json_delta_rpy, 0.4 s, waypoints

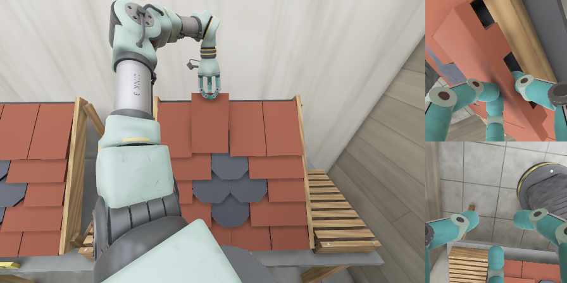R 299 -496 1283, 0 0 -100, -56 83 0, 41, tips 0 -29 147, 25 14 147, -25 14 147. L 421 600 1299, 1 -3 -100, 56 83 -2, 7, tips 0 22 149, 4 -3 141, -6 -5 144. Base. Head 56 38. Camera 72 71 1548, 45 65 -62, 82 -57 0

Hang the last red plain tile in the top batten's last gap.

{"right": {"position": {"x": 0.6, "y": -0.2, "z": -0.2}, "index": {"index_x": 0.4, "index_y": 0.0, "index_z": 0.1}, "middle": {"middle_x": -0.7, "middle_y": 0.5, "middle_z": -0.2}}, "left": {"position": {"x": 22.1, "y": 33.3, "z": -30.8}, "rotation": {"roll": 3.3, "pitch": -1.7, "yaw": 0.5}, "grip": 0.15, "thumb": {"thumb_x": 0.0, "thumb_y": -34.1, "thumb_z": -21.0}, "index": {"index_x": -21.7, "index_y": 13.4, "index_z": -19.1}, "middle": {"middle_x": 28.1, "middle_y": 17.5, "middle_z": -25.9}}, "base": {"forward": 0.0, "left": 0.1, "turn_left": 0.0}, "head": {"pan": -0.1, "tilt": 0.0}}
